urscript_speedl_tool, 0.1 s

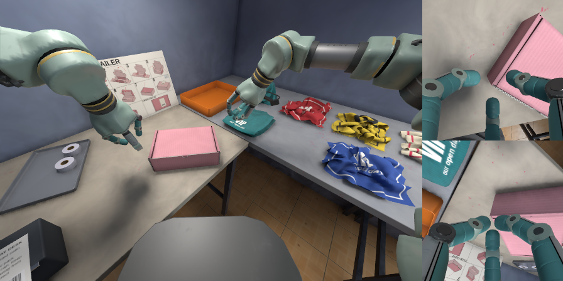R 89 286 469, -37 90 24, -61 -4 -79, 8, tips 0 -12 146, 10 5 147, -10 6 147. L -238 288 322, -4 95 31, 30 -28 91, 36, tips 0 27 146, 22 -13 146, -22 -13 146. Base. Camera 1291, 0 67 74, 100 0 0

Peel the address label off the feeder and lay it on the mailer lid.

speedl(in_tool([-0.006, 0.005, 0.003, 0.00, 0.00, 0.00]), a=5) # right
rq_move(240) # right
set_thumb([0.000, 0.000, 0.000]) # right
set_index([0.000, 0.000, 0.000]) # right
set_middle([0.000, 0.000, 0.000]) # right
speedl(in_tool([0.008, -0.003, 0.002, 0.00, 0.00, 0.00]), a=5) # left
rq_move(187) # left
set_thumb([0.000, 0.000, 0.000]) # left
set_index([0.000, 0.000, 0.000]) # left
set_middle([0.000, 0.000, 0.000]) # left
set_base([-0.005, -0.018, 0.03])
